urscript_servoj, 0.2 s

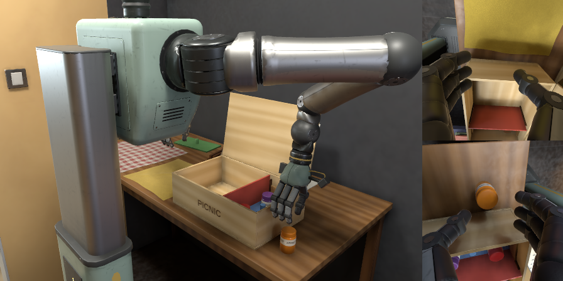R joints 98 51 -126 123 -66 -2 -23, 349 -267 927, -19 -1 -98, -98 -2 19, 61, tips 0 -40 145, 23 39 147, 0 39 147, -23 39 147. L joints 109 59 -121 139 -73 -4 -12, 350 261 1013, 0 0 -100, 100 1 0, 59, tips 0 40 145, 23 -37 147, 0 -37 147, -23 -38 146. Torso joints 841. Base. Camera -407 -758 1437, 64 70 -32, 74 -68 0
servoj([1.7096, 0.8925, -2.2051, 2.1480, -1.1584, -0.0361, -0.4040]) # right
rq_move(131) # right
set_thumb([0.000, -0.040, 0.145]) # right
set_index([0.023, 0.039, 0.147]) # right
set_middle([0.000, 0.039, 0.147]) # right
set_ring([-0.023, 0.039, 0.147]) # right
servoj([1.9005, 1.0211, -2.1037, 2.4277, -1.2826, -0.0759, -0.2080]) # left
rq_move(135) # left
set_thumb([0.000, 0.040, 0.145]) # left
set_index([0.023, -0.037, 0.147]) # left
set_middle([0.000, -0.037, 0.147]) # left
set_ring([-0.023, -0.038, 0.146]) # left
set_torso([0.841])
set_base([0.000, 0.000, 0.0000])

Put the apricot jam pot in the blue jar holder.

servoj([1.6221, 0.8844, -2.1763, 2.0947, -1.1439, -0.0795, -0.4398]) # right
rq_move(129) # right
set_ring([-0.023, 0.040, 0.147]) # right
servoj([1.9075, 1.0184, -2.1107, 2.4274, -1.2787, -0.0735, -0.2072]) # left
rq_move(134) # left
set_index([0.023, -0.038, 0.147]) # left
set_middle([0.000, -0.038, 0.147]) # left
